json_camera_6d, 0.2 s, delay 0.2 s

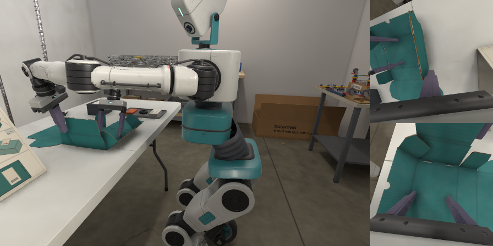R -373 51 1034, -10 99 -4, -98 -9 20, 100. L -501 25 863, 4 82 57, -24 56 -79, 0. Base. Camera 1157, 2 -94 -33
{"right": {"position": [-0.373, 0.051, 1.034], "rotation": [-0.195, -0.062, -0.979, -0.976, -0.087, 0.200], "gripper": 0.100}, "left": {"position": [-0.501, 0.025, 0.863], "rotation": [0.970, 0.104, -0.218, -0.238, 0.562, -0.792], "gripper": 0.000}, "base": [0.000, 0.000, 0.000]}

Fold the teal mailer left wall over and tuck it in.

{"right": {"position": [-0.368, 0.070, 1.039], "rotation": [-0.183, -0.051, -0.982, -0.980, -0.075, 0.186], "gripper": 0.100}, "left": {"position": [-0.576, 0.042, 0.914], "rotation": [0.938, 0.332, -0.098, -0.238, 0.412, -0.880], "gripper": 0.000}, "base": [0.000, 0.000, 0.000]}
